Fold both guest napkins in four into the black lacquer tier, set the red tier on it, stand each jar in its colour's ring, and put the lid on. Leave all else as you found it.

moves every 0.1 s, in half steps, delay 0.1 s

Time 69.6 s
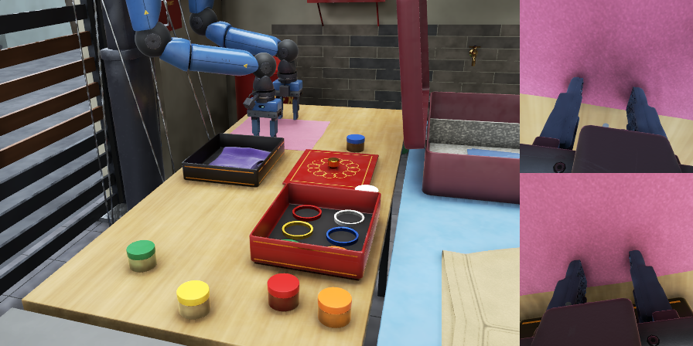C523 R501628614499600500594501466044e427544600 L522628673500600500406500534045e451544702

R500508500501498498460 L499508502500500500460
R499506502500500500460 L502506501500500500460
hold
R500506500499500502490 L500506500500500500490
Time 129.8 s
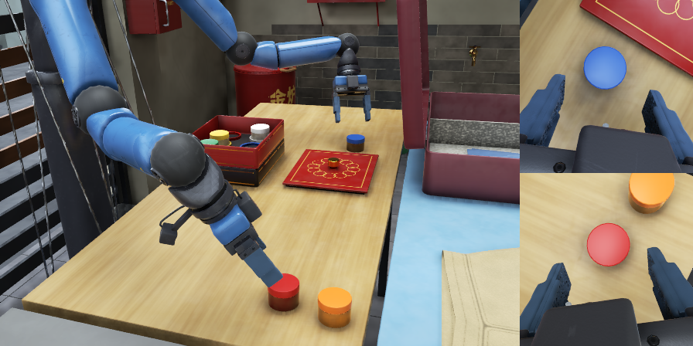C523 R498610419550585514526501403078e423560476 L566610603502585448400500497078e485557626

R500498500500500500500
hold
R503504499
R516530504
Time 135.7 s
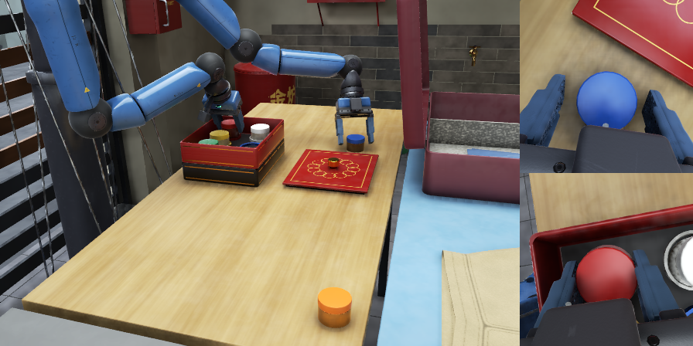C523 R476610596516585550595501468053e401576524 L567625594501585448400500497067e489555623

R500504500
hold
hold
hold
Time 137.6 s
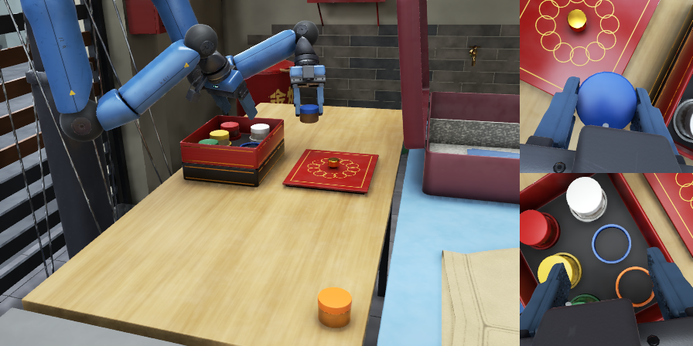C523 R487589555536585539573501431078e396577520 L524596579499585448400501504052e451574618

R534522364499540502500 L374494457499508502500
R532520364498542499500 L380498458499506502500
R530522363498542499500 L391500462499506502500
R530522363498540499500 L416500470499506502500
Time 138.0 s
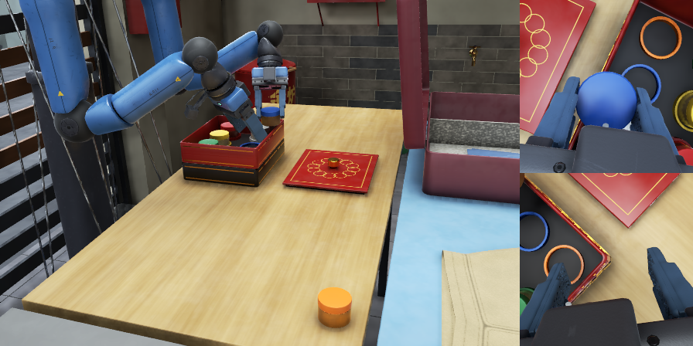C523 R494594525545585527549501413078e395577519 L499595570496586448400501508052e430577621

R532520364498540499500 L443500480
R532520364497542501500 L472502490
R530522363499542502500
R530522363500542500500
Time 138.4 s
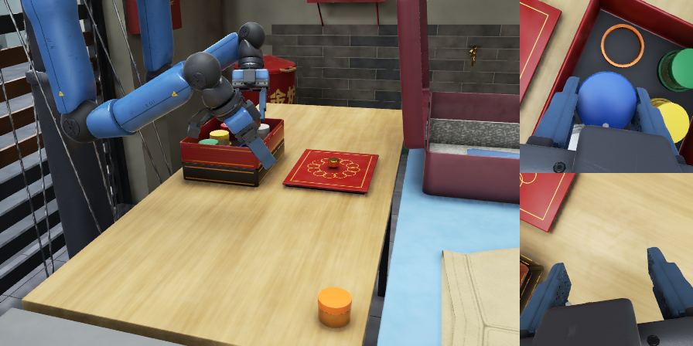C523 R501598496551585512520502402078e402576516 L491595567495585448400500510052e425577623

R529520362498542499500 L500500500
R527520361498542499500
R527520361497540501500
R529520362497540501500
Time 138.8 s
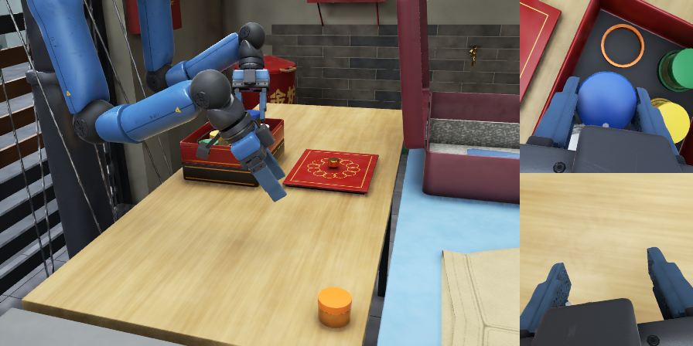C523 R508603466552585496490501401078e412574508 L491595567495585448400500510052e425577623

R528520364498542499500
R528520364498542499500
R525520364500540500500
R523518368500540500500
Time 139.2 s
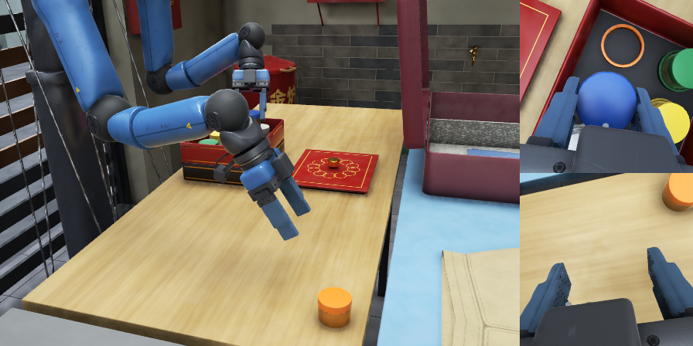C523 R514607436548585481460502408078e423568496 L491595567495585448400500510052e425577623

R522516379497536501500
R516512407497528501500
R511508440498518499500
R504504471498510499500
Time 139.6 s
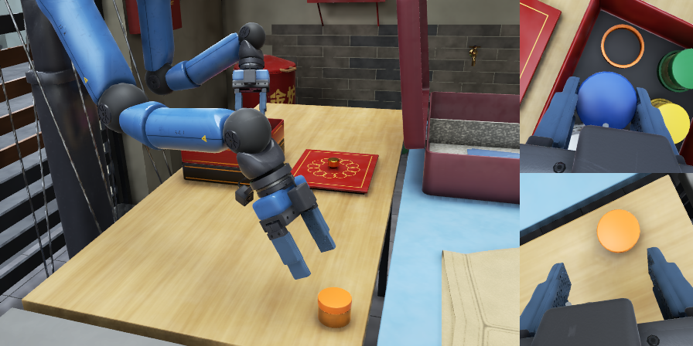C523 R518610417543586471443501418078e431562487 L491595567495585448400500510052e425577623

hold
hold
hold
hold
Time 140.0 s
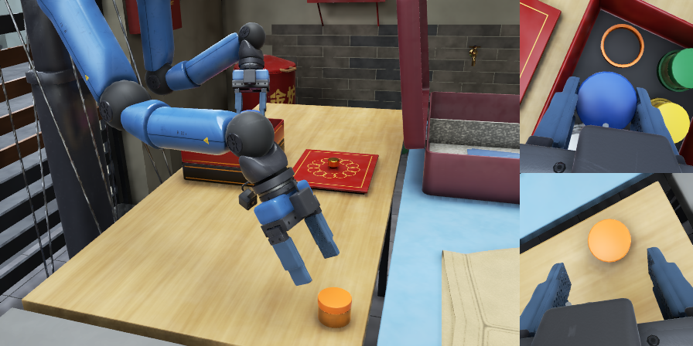C523 R518610414543585469441501420078e433560485 L491595567495585448400500510052e425577623

R515530485 L498524499
R528560472 L498550499
R530564473 L497556501
R527552478500500500466 L499548502
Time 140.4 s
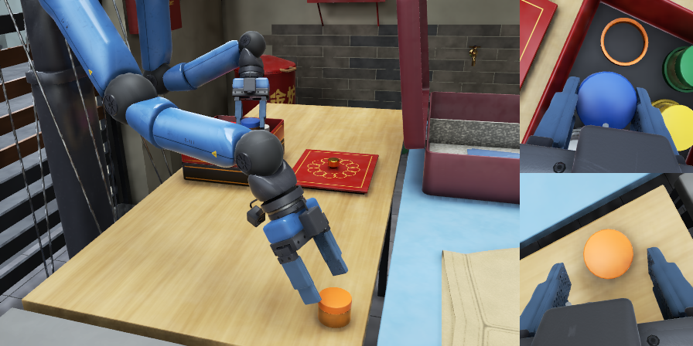C523 R522618411542585469441501419078e437556481 L491602567495585448400500510052e423576623

R518532487 L499536502
R507516495 L500524500500500500510
L499516502500500500508
L499510502
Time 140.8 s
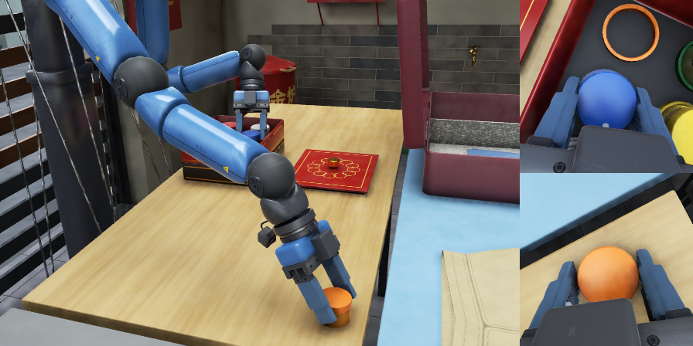C523 R525625408542585469441501419052e444547475 L491610567495585448400500510052e420576624

hold
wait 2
R500500500500500500490
hold
hold
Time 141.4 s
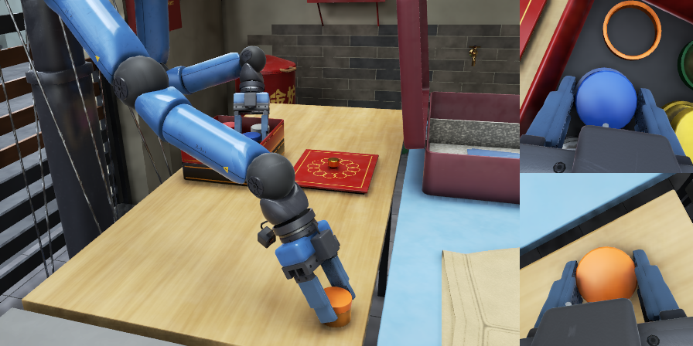C523 R525625408542585469441501419052e444547475 L491611567495585448400500510060e420576624

R500474500 L500478500
R500450504 L500456500
R492442528500492500500 L500434500
R487440552500482500500 L500420500
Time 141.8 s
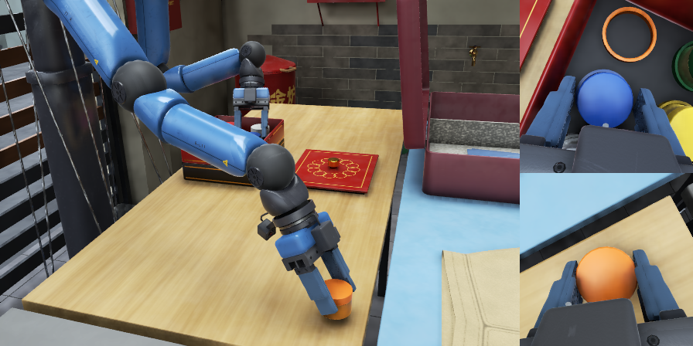C523 R525618409543585470441501419051e440553479 L491605567495585448400500510060e422576624

R481446580500474500500 L517430520499496497500
R473460608500464500500 L548458554499484493500
R470470628500458500500 L571484580498476490500
R470472633502456501500 L580498589499474488500
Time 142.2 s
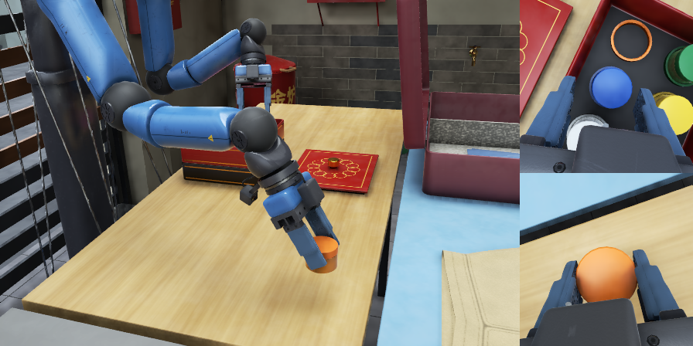C523 R520608429548585480461500408051e428565492 L498592575502585448400504502060e426577622

R470474633502456501500 L585506593502472492500
R468476632500456500500 L584510595504472497500
R467480634500454500500 L581510596505472503500
R466482636502454501500 L581510596508472506500
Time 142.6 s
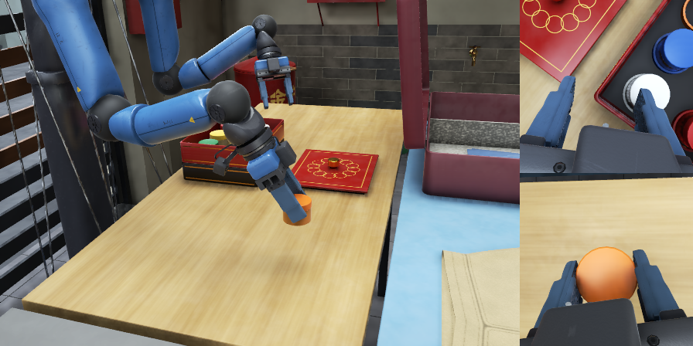C523 R512602458552585496493500400051e416572504 L515593596516585450402507481060e435577621

R466484636502456501500 L576510593507472508500
R466486636503456499500 L569508588506474510500
R465488637503454499500 L557506572506478510500
R463490636502454501500 L541504551505484507500
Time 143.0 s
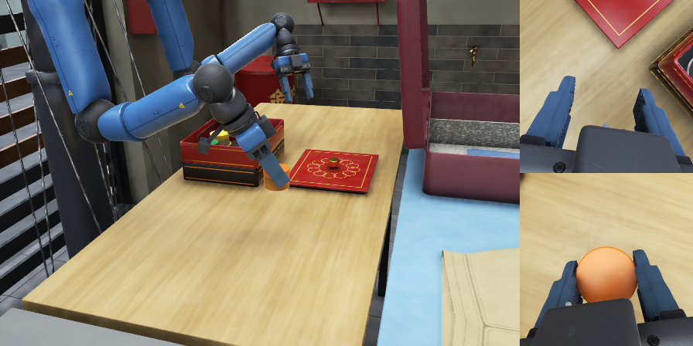C523 R504598487550585514526500403051e406576513 L531595616519588457407502463060e450574626

R462492634502454501500 L525504531504490505500
R462494634502454501500
R461494635500454500500
R461496635501454498500
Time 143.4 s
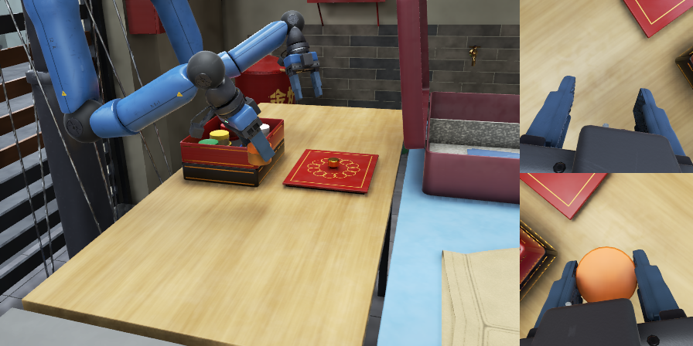C523 R496596517542586530557500418051e399577518 L535596621518590460410500457060e453573627

R462498629503456499500
R466498622502460501500
R470498602502466501500
R478500572502474501500
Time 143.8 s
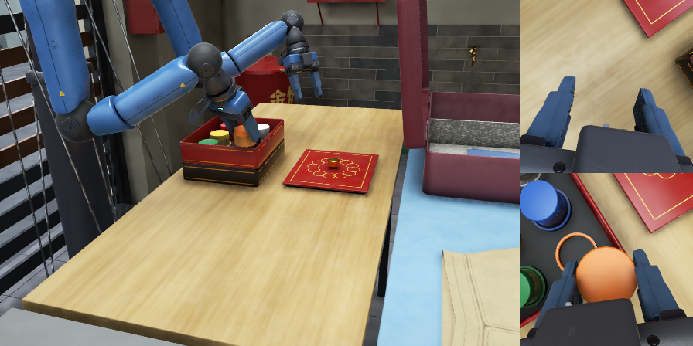C523 R487596544531586541579500439051e395577519 L535596621519590461410500457060e453574627

R489500544502486501500
hold
R498500504500498500500
R500500500
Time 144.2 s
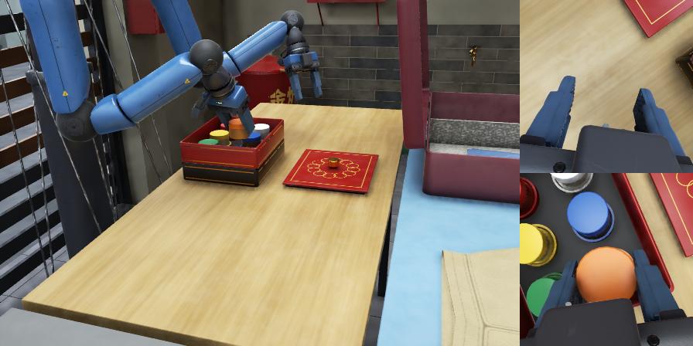C523 R485596552527585544585501447051e396577520 L535596621519590461410500457060e453574627

hold
hold
R501524498
R502550496
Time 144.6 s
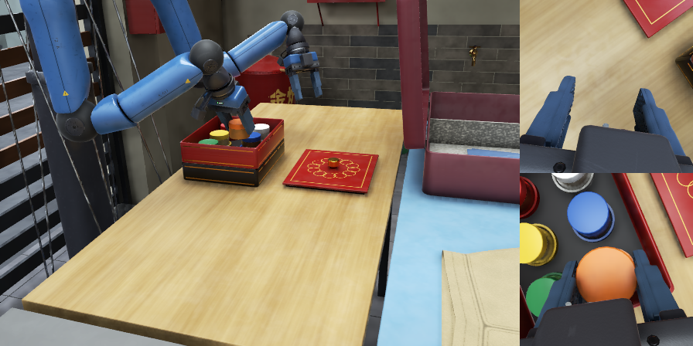C523 R485598552527586544585501447051e395577520 L535596621519590461410500457060e453574627

R501556498
R501548498
R498536499
R500526500500500500510
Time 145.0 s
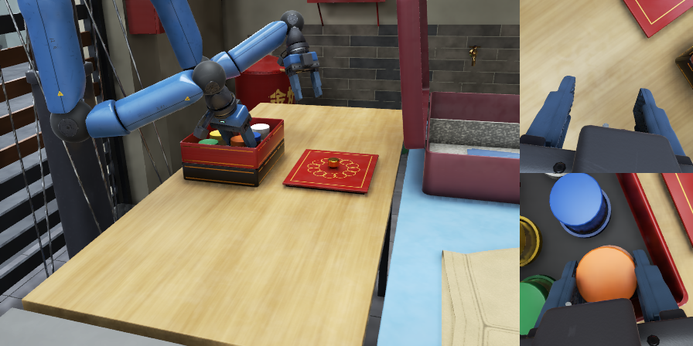C523 R485609551527585545585501447051e392577519 L535596621519590461410500457060e453574627

R500516500500500500508
R500508500
R500504500
hold
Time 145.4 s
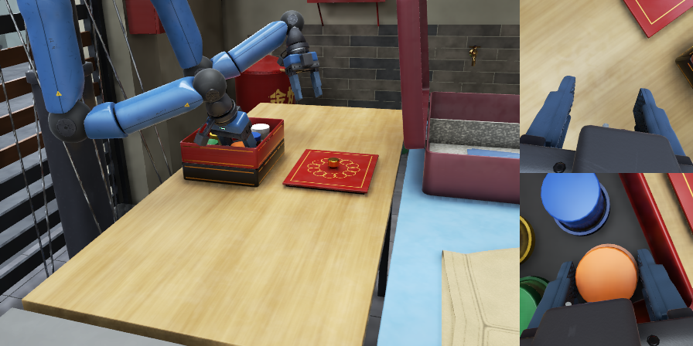C523 R486611551527585545585501447061e392577519 L535596621519590461410500457060e453574627

hold
hold
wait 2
R498474499 L501504476500488500500
R498444499 L503508447500476500500
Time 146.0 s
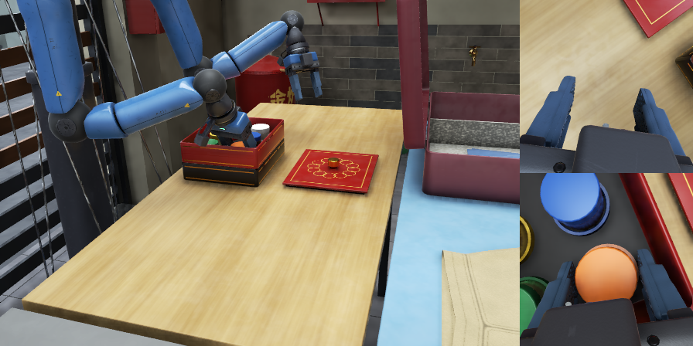C523 R486609551527585545585501447059e392577519 L536596619520590461411500454060e452574626

R499412493500502500500 L503514416500462500500
R495396479499506502534 L505520390500448500500
R481418441495520506500 L503522376500442500500
R471456399493532510500 L503522373500440500500
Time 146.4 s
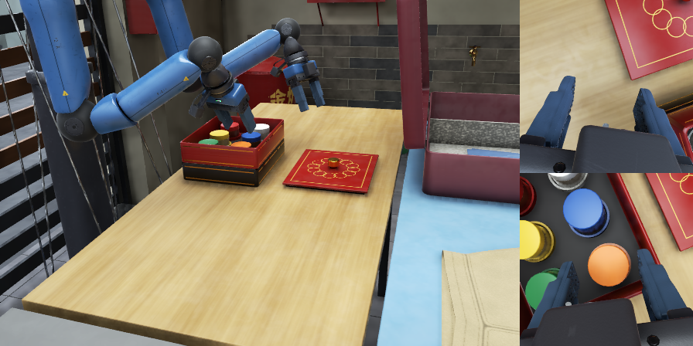C523 R484590545529587541581501441059e397577519 L537600597532590471433500425060e444576620

R462496377492540512500 L503522373498438499500
R459522371489542512500 L503522373499440497500
R460532373489540512500 L502522379500442500500
R463532384489538512500 L502520388498446499500
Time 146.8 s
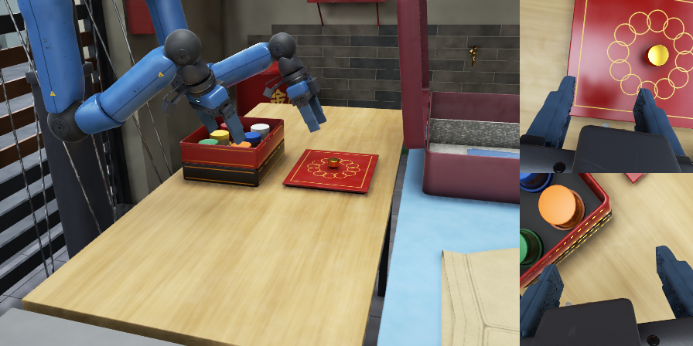C523 R476592518531591526560502420093e390577520 L537605569542590489474501404060e446575612

R472526411491530509500 L502514413498458499500
R481516441493520505500 L501510446500474500500
R491508470 L499504475498488499500
L499500493497496501500
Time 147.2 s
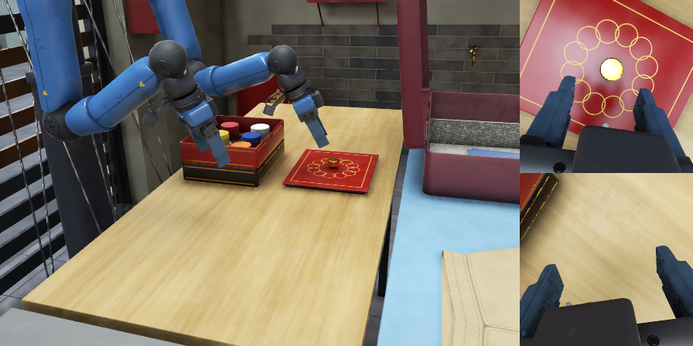C523 R472596503531594517546501411093e388577522 L538608555544590498496500400060e451573605

hold
hold
hold
hold
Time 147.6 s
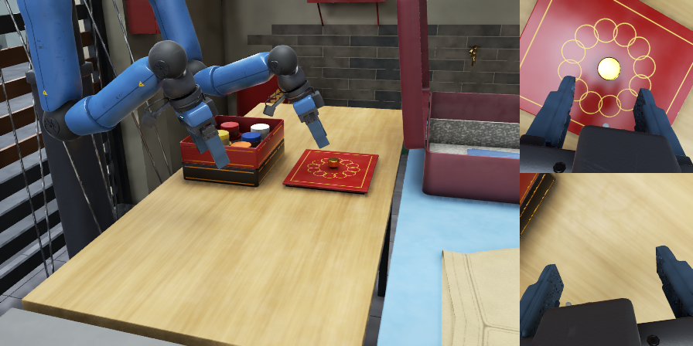C523 R472596504530594516546501411093e388577522 L538608556543590498496500400060e451573604

R498500499 L514532498
L530562500
L532566499
L528556499500500500460
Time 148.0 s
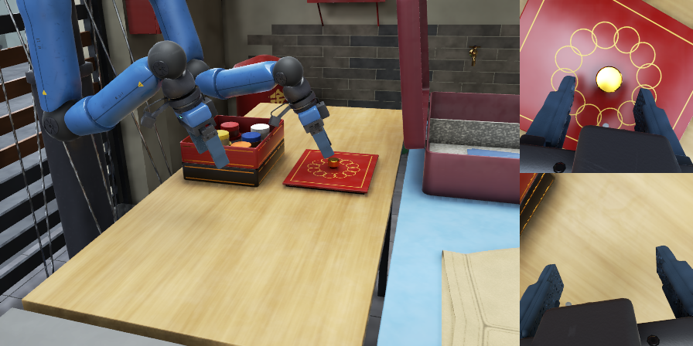C523 R471596503530594516546501411093e388577522 L543618555543590498496500400060e453572603

L516536499500500500460
L507516499500500500460
L503506499
L500500500501500498471
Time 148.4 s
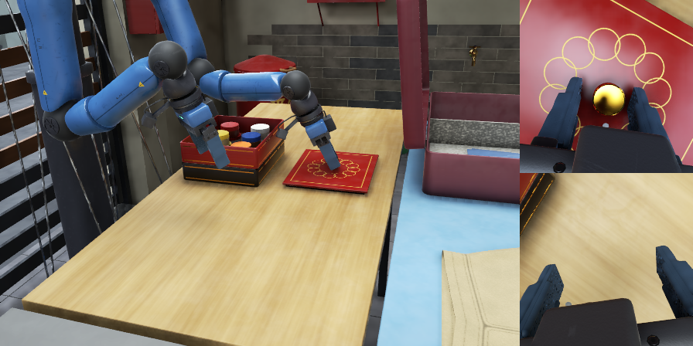C523 R471596503530594516546501411093e388577522 L545624555543590498496500400033e455571603

hold
hold
L500500500
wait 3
L500478500
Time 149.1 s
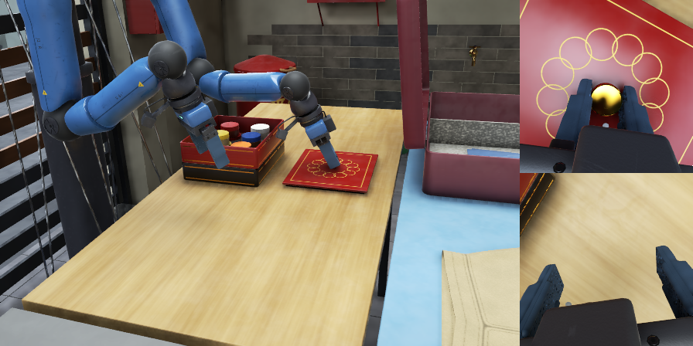C523 R471596503530594516546501411093e388577522 L545624555544590499496500400029e455571603

L500452500
L500416500
L492394503
L466392509
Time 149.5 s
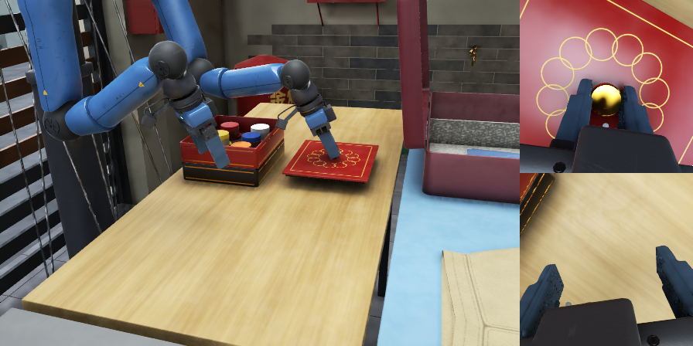C523 R472596503530594516546501411093e388577522 L545614555544590499496501400029e455571602

L435406516
L408436526
L389462532
L379480534
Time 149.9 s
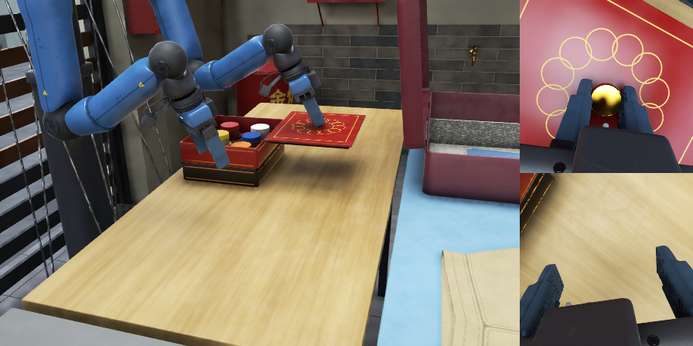C523 R472596503530594516546501411093e388577522 L529593560544590499496500400029e445574608

L377490533
L379498534
L381500535499500502500
L386502533
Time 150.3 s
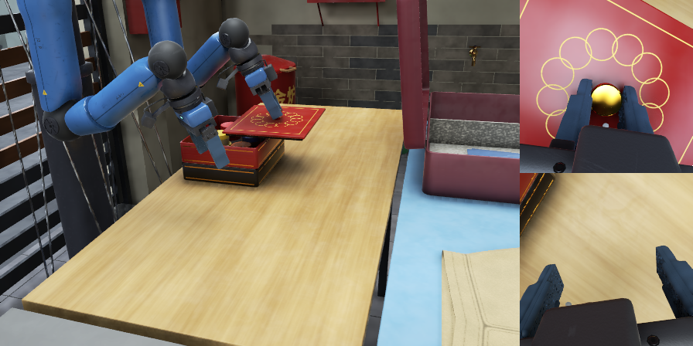C523 R471596503530594516546501411093e388577522 L506592566544590499496500400029e432577618

L397506530
L421506522500498500500
L447504515
L474502507
